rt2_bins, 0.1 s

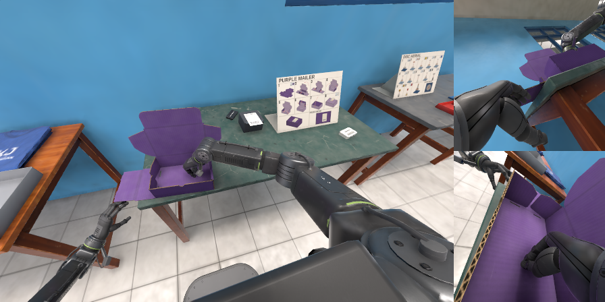R 537 16 793, -6 -9 -99, 55 83 -11, 0, tips 10 39 103, 17 37 103, 4 40 104, -10 42 102, -24 44 92. L 476 318 733, 66 -63 -42, -41 18 -90, 66, tips 12 0 104, 18 -79 106, 3 -78 105, -11 -79 102, -23 -80 90. Base. Camera 126 -22 1375, 65 -19 -74, -27 -96 0

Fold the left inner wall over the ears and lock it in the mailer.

0 128 128 128 128 128 128 255 128 128 128 128 128 128 128 128 128 128 128 128 128 128 128 129 126 142 130 132 127 46 128 128 128 128 128 128 128 128 128 128 128 128 128 128 128 128 128 128
